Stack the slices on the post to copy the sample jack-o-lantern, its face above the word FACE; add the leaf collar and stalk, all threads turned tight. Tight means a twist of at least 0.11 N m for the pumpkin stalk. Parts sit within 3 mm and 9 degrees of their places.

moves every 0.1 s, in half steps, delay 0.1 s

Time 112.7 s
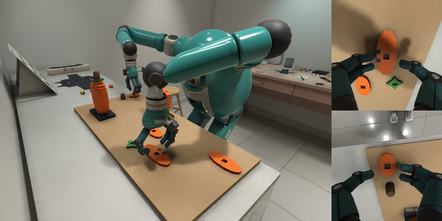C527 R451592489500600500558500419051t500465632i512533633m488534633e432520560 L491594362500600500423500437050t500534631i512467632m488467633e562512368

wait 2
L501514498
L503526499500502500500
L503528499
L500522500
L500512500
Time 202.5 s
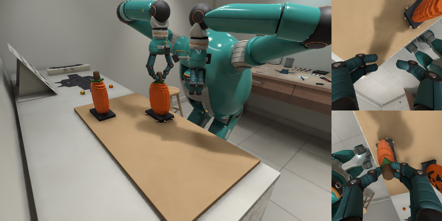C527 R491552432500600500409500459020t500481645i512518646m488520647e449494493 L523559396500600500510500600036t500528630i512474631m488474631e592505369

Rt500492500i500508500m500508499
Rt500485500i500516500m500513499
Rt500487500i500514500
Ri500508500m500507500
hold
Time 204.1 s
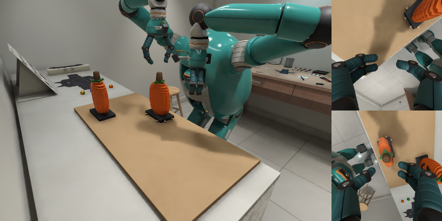C527 R489535435500600500409500459050t500466645i512533646m488533647e451487499 L523559396500600500510500600036t500528630i512474631m488474631e592505369

R449510562
R459508551e472508560
R468508540e482504549
R476506528
R484504519
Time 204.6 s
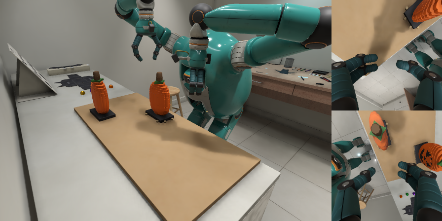C527 R476536451500600500409500459050t500466645i512533646m488533647e441489517 L523559396500600500510500600036t500528630i512474631m488474631e592505369

R490504511
hold
hold
hold
hold
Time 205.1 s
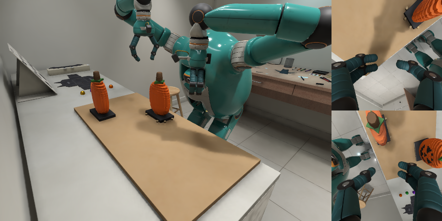C527 R474537453500600500409500459050t500466645i512533646m488533647e441490519 L523559396500600500510500600036t500528630i512474631m488474631e592505369

hold
hold
hold
hold
hold
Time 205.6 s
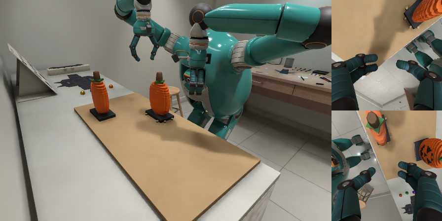C527 R474537453500600500409500459050t500466645i512533646m488533647e441490519 L523559396500600500510500600036t500528630i512474631m488474631e592505369

done
